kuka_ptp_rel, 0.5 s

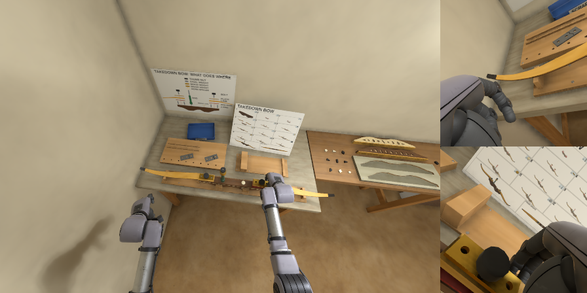R joints 7 -2 77 -9 -46 11, 522 -267 101, 1 0 -100, 99 -13 1, 32, tips 16 22 124, 23 70 125, 5 70 125, -12 43 56, -28 40 51. L joints -18 3 111 -14 -60 27, 378 323 164, 0 0 -100, -92 -38 0, 29, tips 15 -16 108, 24 -76 110, 5 -44 74, -11 -40 66, -27 -37 59. Torso joints 719. Base. Head 0 58. Camera 229 0 968, 53 0 -85, 0 -100 0

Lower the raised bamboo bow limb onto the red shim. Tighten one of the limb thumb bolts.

R: PTP_REL {A1 0.31, A2 -0.48, A3 4.72, A4 0.10, A5 -4.97, A6 -0.87}
R: GRIP(17.7)
R: SET_thumb({thumb_x -1.0, thumb_y -4.5, thumb_z 1.9})
R: SET_index({index_x 0.0, index_y 0.6, index_z 0.1})
R: SET_middle({middle_x 0.0, middle_y 1.4, middle_z 0.8})
L: PTP_REL {A1 0.05, A2 -0.02, A3 -0.05, A4 -0.01, A5 0.02, A6 0.00}
